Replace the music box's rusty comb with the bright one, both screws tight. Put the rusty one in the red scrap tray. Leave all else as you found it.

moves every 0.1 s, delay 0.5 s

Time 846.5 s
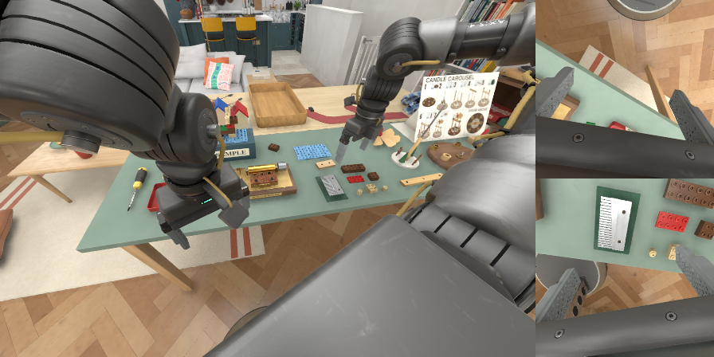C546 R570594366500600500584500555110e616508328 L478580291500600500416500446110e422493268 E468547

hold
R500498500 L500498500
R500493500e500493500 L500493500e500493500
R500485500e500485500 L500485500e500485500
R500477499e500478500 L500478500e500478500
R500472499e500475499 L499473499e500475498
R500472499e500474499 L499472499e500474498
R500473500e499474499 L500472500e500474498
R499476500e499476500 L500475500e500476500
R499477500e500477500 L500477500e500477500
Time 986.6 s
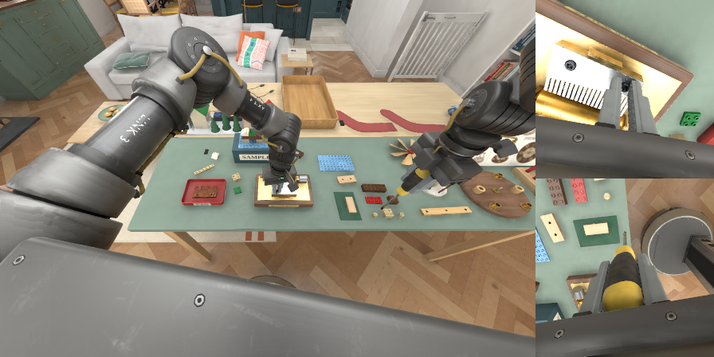C554 R593596313500600500513500401029e636505275 L511650342495600498403495477010e469538336 E510554

hold
L500500500500500500516
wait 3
L500498500500499500500
L500490499500497500500
L499483499499492500500
L495484499497479502500
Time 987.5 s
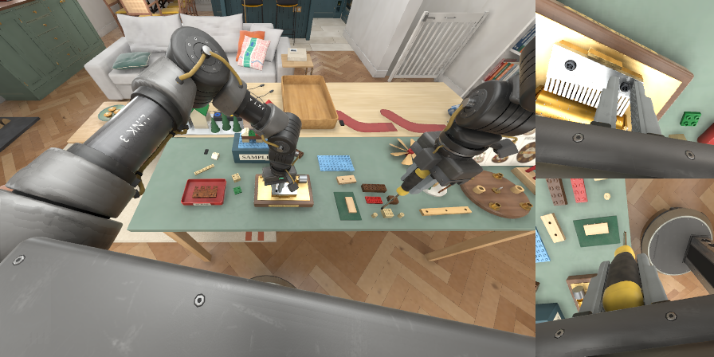C554 R593596314500600500513500401029e636505275 L511651342495600498403495477026e469538337 E510554

L491492499495465504475
L489498499493453505500
R497501502500499500500 L489500498493448505500
R487502506500496500500 L489500498492445505500
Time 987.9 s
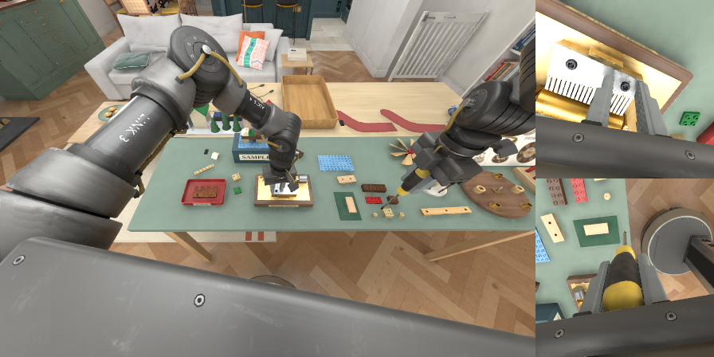C554 R593596313500600500513500401029e636505275 L511648342495600498404495474026e468536336 E510554

R473505511500491500500 L489500497492445504500
R456508519500485500500 L489500499492445503500
R443510525500481500500 L489500499491445501500
R436511529500479500500e446499548 L491500500491445499500
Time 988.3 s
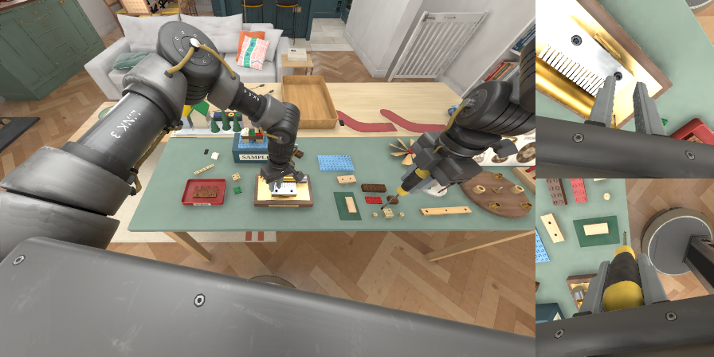C554 R593596314500600500513500401029e636505275 L508645342494599488426488433007e462539339 E510554

R435512528500478500500e442501544 L491500500492445498500
R436512528501478500500e440504540 L492499501492445497500
R436512527501478500500e439508536 L493499501492445495500
R437511528501478500500e438509531 L493499503493445494500
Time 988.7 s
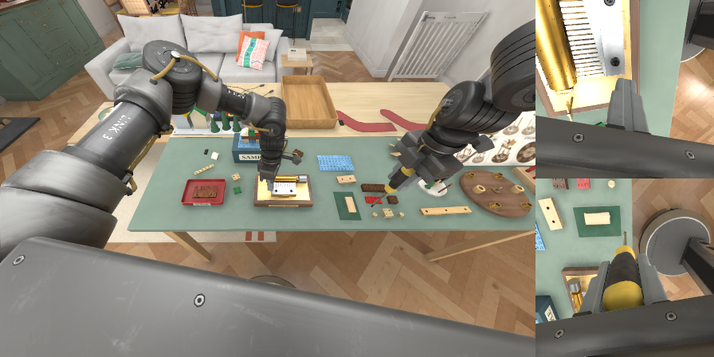C554 R581598319500600500527500404029e625505288 L504645341503597476490477403000e448547342 E510554

R438512527500479500500e438511526 L493499503494447494500
R445510525500481500500e445510519 L493499504495453494500
R454508520501484500500e453509513 L494499504495460494500
R467506515501488501500e465506508 L496499503496470496500
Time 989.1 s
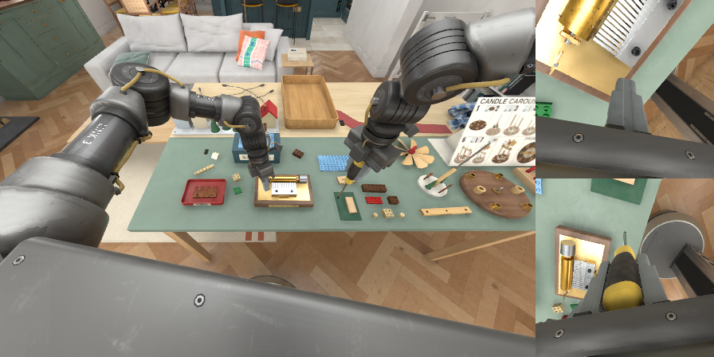C554 R557603329500600500554500416029e602506303 L501645341525594475556465425000e427556340 E510554

R478504509501492501500e476505505 L498499501498480497500
R491502505 L500499500499490499500
R498500502500499500500
hold
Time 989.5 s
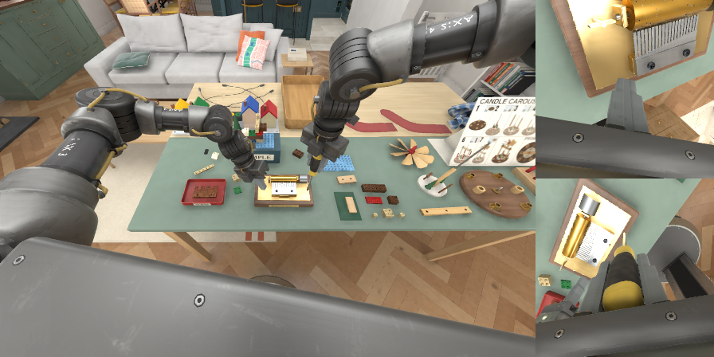C554 R534607339501600500574499433029e580510311 L498645342544590492587456478000e409564335 E510554

L500500500
hold
hold
hold
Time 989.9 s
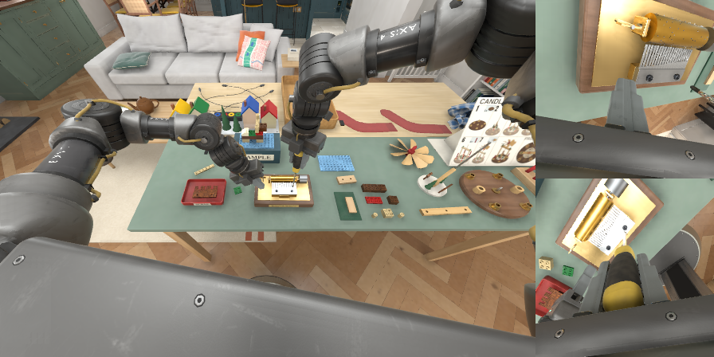C554 R526609342500600501580500441029e574511313 L497645343548588501588452501000e405566334 E510554

R500499499
R500499498
hold
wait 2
R500505500 L500508500
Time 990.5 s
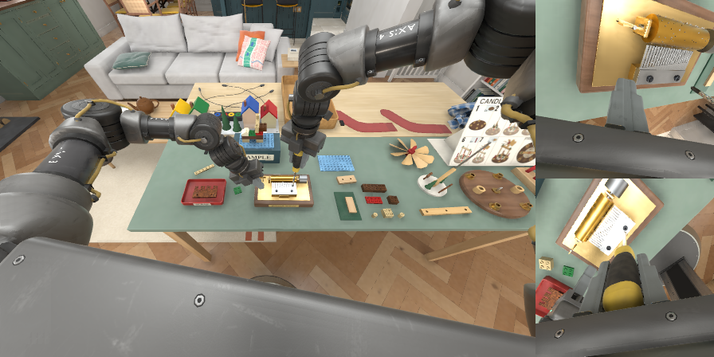C554 R526609342500600500580500440029e573511312 L497645343548588500588452501000e405566334 E510554

R501509500 L500515500
R501511500 L500520499
R500509500 L500518500e502509499
R500507499 L500516500e502507499
R500506499 L500511500
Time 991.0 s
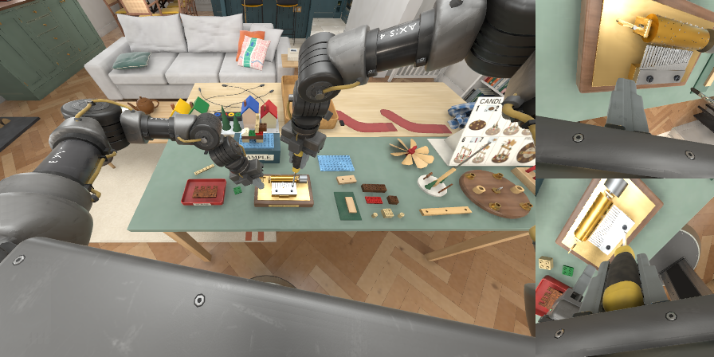C554 R526609342500600500580500440029e574511313 L497645343548588501588452501000e405567334 E510554

R500504500 L501507499
R500505500 L500506499
L500504500
L500503500
